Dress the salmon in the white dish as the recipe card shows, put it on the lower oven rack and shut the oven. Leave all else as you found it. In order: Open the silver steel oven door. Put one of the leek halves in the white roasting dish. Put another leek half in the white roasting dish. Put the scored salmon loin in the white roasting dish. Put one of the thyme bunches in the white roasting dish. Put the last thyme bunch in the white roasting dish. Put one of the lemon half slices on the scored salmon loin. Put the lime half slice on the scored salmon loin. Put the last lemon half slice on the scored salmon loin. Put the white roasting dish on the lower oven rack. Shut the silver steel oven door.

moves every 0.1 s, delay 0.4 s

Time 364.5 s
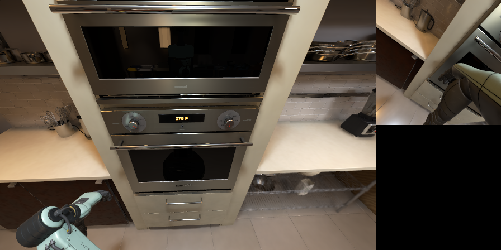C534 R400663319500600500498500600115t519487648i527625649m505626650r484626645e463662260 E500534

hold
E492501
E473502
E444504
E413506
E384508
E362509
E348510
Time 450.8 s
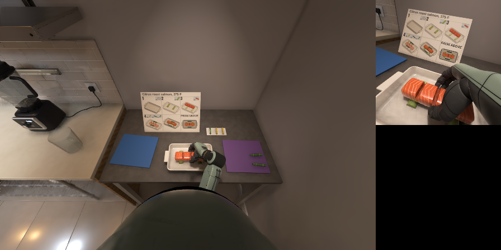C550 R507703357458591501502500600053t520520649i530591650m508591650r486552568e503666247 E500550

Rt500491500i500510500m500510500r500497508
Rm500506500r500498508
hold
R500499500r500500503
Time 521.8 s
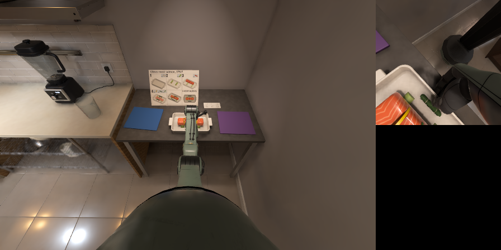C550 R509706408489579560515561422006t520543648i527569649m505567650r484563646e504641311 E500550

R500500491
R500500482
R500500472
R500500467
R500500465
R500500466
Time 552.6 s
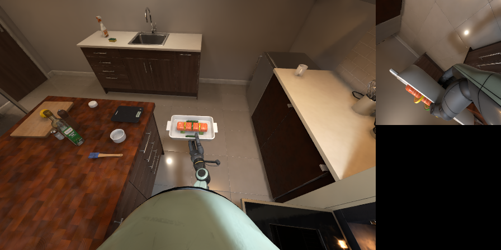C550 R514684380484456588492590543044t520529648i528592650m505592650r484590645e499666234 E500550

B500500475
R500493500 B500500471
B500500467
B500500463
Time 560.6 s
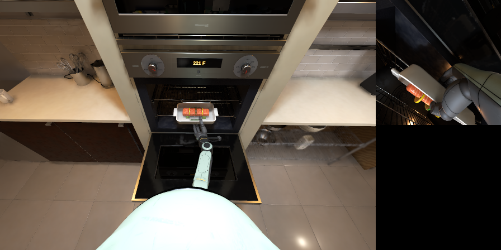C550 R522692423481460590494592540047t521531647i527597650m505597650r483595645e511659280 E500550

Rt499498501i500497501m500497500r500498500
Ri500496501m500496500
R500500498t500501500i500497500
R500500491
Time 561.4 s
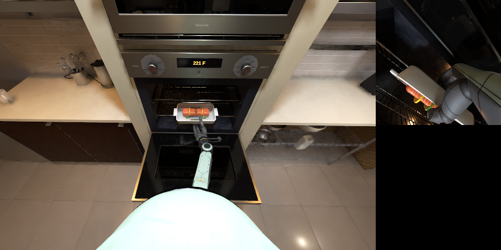C550 R522692422481460590494592540065t519515649i527598650m505598650r483599645e511660279 E500550

R499499478
R500499489
hold
hold
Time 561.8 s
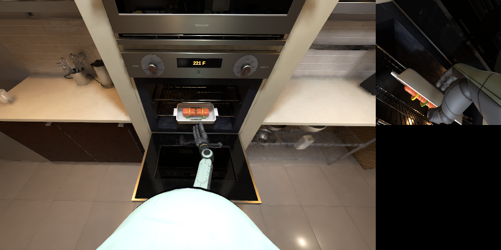C550 R522692410482460590494592539064t519515648i527598650m505598650r483599645e508663268 E500550

hold
R497498500497500500500t500501500i500498500m500498500r500498500
R496495501493501499500t500505500i500495500m500495500r500495500
R497494502492501499500t500508500i500492500m500491500r500491500
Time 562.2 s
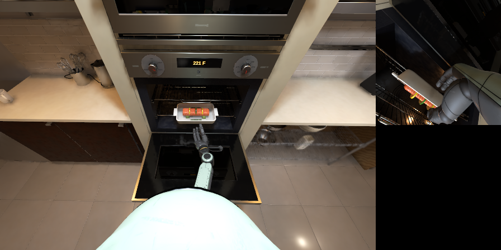C550 R522692406481460590494592540064t519515648i527598650m505598650r483599645e507665262 E500550

R498494502492502499500t500511500i500490500m500490500r500490500
R497493502490502499500t500510500i500489500m500489500r500489500
R496492502489502499500t500509500i500494500m500495500r500495500
R496491502489502499500t500502500i500494500m500495500r500495500
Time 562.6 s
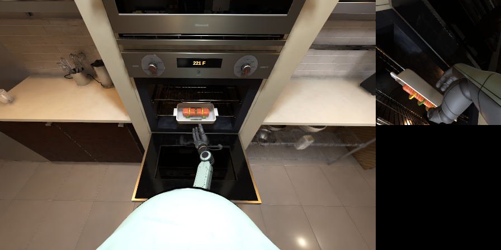C550 R521691406482466592495594534059t519517648i527595650m505595650r483596645e506665261 E500550

R496490503486502499500t500502500m500497500r500496500
R495489504483503498500m500499500
R494488505482504498500t501513498i500493498m500496499
R493487506482503498500t500501500i501500500m500499500
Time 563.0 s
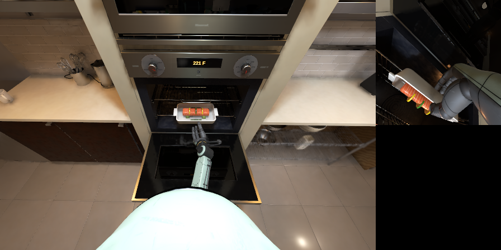C550 R520689407484481597497598519036t520529649i527584650m505584650r483585645e506665261 E500550

R493487506482503498500t500504499i500497499m500498499
R494488506483503498500t499496501i500503501m500501500
R496492509488502499500
R497497513
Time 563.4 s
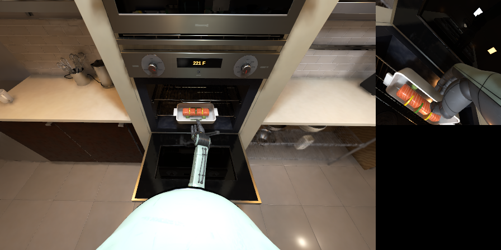C550 R518685408489506599500600494026t520535648i527578649m505581650r483581645e506663268 E500550

R499499515498500500500
R500500515
R500500519500499500500
R499499526
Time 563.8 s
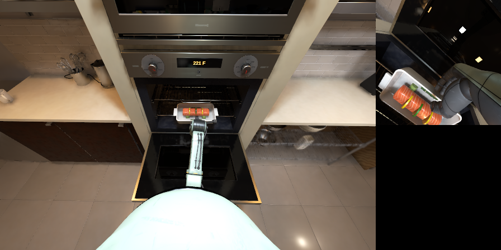C550 R516681412493527596502596474029t519532649i527580650m505581649r483581645e506659281 E500550

R499500530
R500500530
R500499529i501499500
R500499528
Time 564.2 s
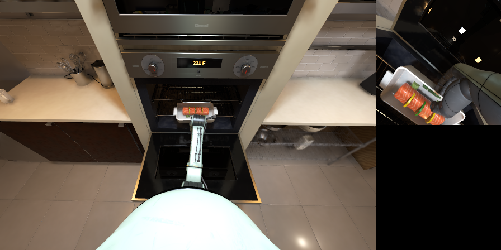C550 R516681419493528596502596472030t519532649i527581650m505581649r483581645e506656289 E500550

R500499527m500499501
R500499527
R500499528
R500499529500499500500
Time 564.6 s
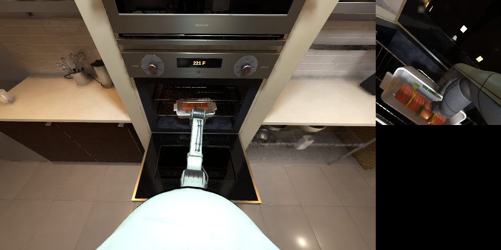C550 R516681431492528596502596473031t519532649i527581650m505582649r483581645e507650299 E500550

R501500526m500498500
R501500522i499500500
R500499513m500498500
hold
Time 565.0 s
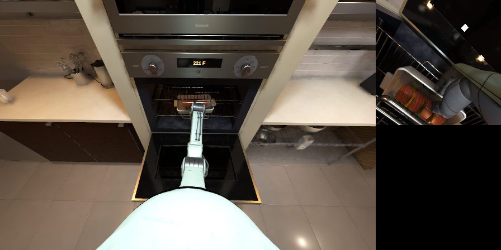C550 R516681443492527596503596473031t519532649i528580650m505582650r483581645e508642310 E500550

R500500500
Rm500497499
R500500499
R500500491
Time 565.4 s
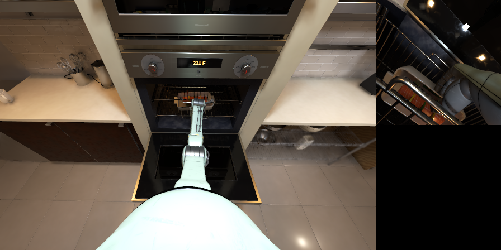C550 R516681450491528596503596472030t519532649i527580650m505582651r483581645e508634318 E500550

R500501480m500499499
R500500469m500501500
R499499462m500502500
R499499457501501500500
R499499454
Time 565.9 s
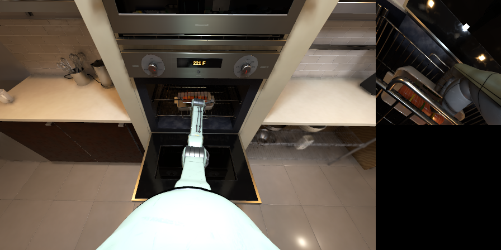C550 R516681449491528596503596472029t519532649i527580650m505579650r483581645e508635317 E500550

R499499453
R499499452
R499500452500501500500
R499500452
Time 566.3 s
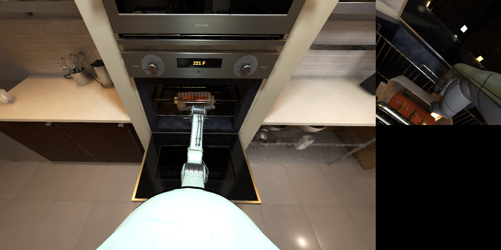C550 R516681433492528596502596473030t519532649i527580650m505580650r483581645e507648302 E500550

R499499454
R499499456
R499500464
R500500474
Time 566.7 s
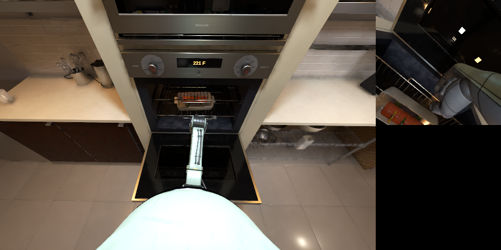C550 R516680412493528596502596472030t519532649i527580650m505581650r483581645e506658283 E500550

R500500486
R500500495
hold
hold
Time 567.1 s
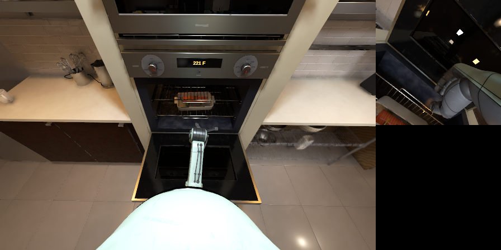C550 R515679393493528596502596473030t519532649i527580650m505581650r483581645e504664267 E500550

R507502491500501500500t500498500i500502500m500502500r500502500
R516503481501502500500t500497500i500503500m500503500r500503500
R524505471501502500500
R530506465502502500500
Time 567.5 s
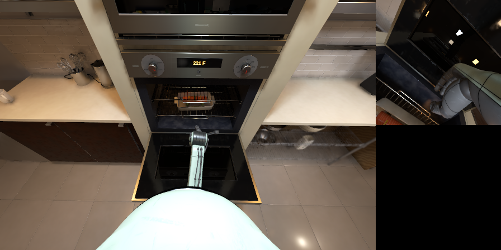C550 R515679389493527596502596473030t519532649i527580650m505581650r483581645e504664263 E500550

R533506461502503500500
R534506460502503500500
R534507461502503500500
R534507462501503499500
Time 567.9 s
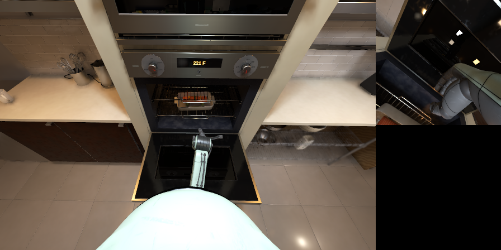C550 R522681382495527596502596473035t519529649i527583650m505583650r483584645e504665256 E500550

R534506461501504499500
R534506461501504500500
R534507461502503500500
R533507461502503499500
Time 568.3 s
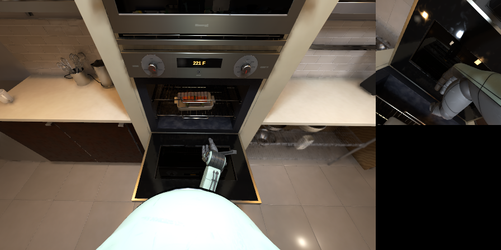C550 R537683364498524597500597476036t519529649i527583650m505584650r483584645e501666241 E500550

R533507461501504499500
R533507462501504500500
R533507463501503500500
R532507463501503500500
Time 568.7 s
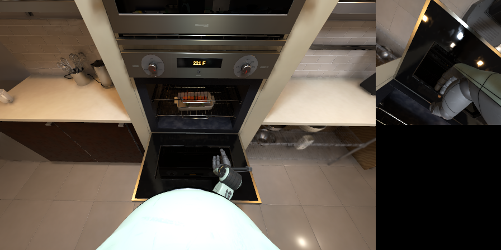C550 R552686347502522598499598478036t519529649i527583650m505584650r483584645e494665234 E500550

R531508463501503499500
R529509461502503499500
R524512459503503500500
R518515458503502500500
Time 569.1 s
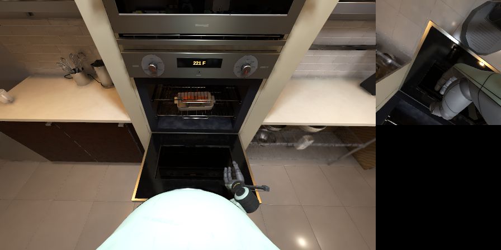C550 R567689330507519598499598481036t519529649i527583650m505584650r483584645e488665235 E500550

R512518458504502499500
R506521458505501499500
R501524458506501499500
R500527458507501499500
